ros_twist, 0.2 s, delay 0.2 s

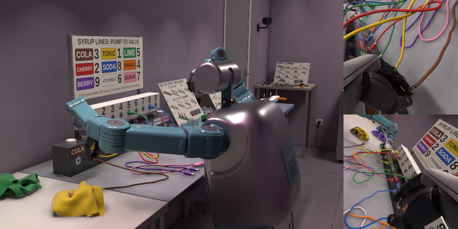R 424 -371 287, 8 17 -98, 58 79 19, 24, tips 15 27 124, 24 67 125, 7 66 125. L 615 222 76, 12 13 -98, 0 99 13, 9, tips 15 -34 124, 23 -59 125, 7 -58 125. Base. Camera -347 1424 520, 44 -88 -18, -89 -45 0

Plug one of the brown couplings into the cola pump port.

right_twist: {linear: {x: 0.000, y: 0.000, z: 0.000}, angular: {x: 0.00, y: 0.00, z: 0.00}}
right_gripper: {position: 0.025}
right_thumb: {thumb_x: 0.000, thumb_y: 0.000, thumb_z: 0.000}
right_index: {index_x: 0.000, index_y: 0.000, index_z: 0.000}
right_middle: {middle_x: 0.000, middle_y: 0.000, middle_z: 0.000}
left_twist: {linear: {x: 0.006, y: 0.002, z: -0.002}, angular: {x: 0.00, y: 0.00, z: 0.00}}
left_gripper: {position: 0.000}
left_thumb: {thumb_x: 0.000, thumb_y: 0.000, thumb_z: 0.000}
left_index: {index_x: 0.000, index_y: 0.000, index_z: 0.000}
left_middle: {middle_x: 0.000, middle_y: 0.000, middle_z: 0.000}
cmd_vel: {linear: {x: 0.000, y: 0.000}, angular: {z: 0.00}}
